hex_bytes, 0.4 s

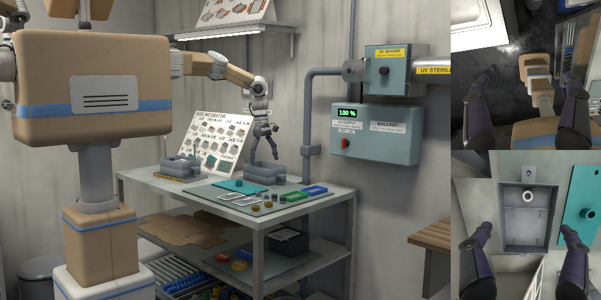R 161 356 1762, 9 99 -10, -77 0 -64, 121, tips 0 -68 147, 0 69 147. L -746 60 1551, 0 100 1, 82 0 58, 126, tips 0 75 146, 0 -74 147. Base. Camera 458, 0 18 98, 100 1 0

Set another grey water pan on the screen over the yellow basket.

7DC80690A7FE81B804045800800800800800800800800800800800800000800800800800800800800800800
